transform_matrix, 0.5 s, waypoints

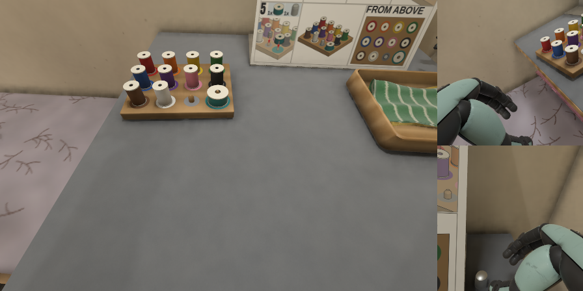R 776 -557 69, 41 38 -83, 75 -66 7, 33, tips 13 17 104, 18 62 105, 4 62 105. L 477 366 117, 1 -32 -95, -100 -4 1, 36, tips 13 -15 104, 18 -64 105, 3 -64 105. Base. Head 0 28. Camera 328 0 270, 55 0 -83, 0 -100 0
right matrix: 0.520 0.750 0.410 0.776 0.650 -0.658 0.380 -0.557 0.555 0.069 -0.829 0.069; gripper: 0.033; thumb: 0.013 0.017 0.104; index: 0.018 0.062 0.105; middle: 0.004 0.062 0.105
left matrix: 0.036 -0.999 0.006 0.477 -0.946 -0.036 -0.323 0.366 0.323 0.006 -0.947 0.117; gripper: 0.036; thumb: 0.013 -0.015 0.104; index: 0.018 -0.064 0.105; middle: 0.003 -0.064 0.105
base: 0.000 0.000 0.000
head: 0.000 0.489

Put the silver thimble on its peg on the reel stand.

right matrix: 0.436 0.826 0.357 0.802 0.730 -0.556 0.396 -0.538 0.526 0.088 -0.846 0.023; gripper: 0.032; index: 0.018 0.062 0.106
left matrix: 0.036 -0.999 0.006 0.477 -0.946 -0.036 -0.323 0.366 0.323 0.006 -0.946 0.117; gripper: 0.037; thumb: 0.013 -0.016 0.105
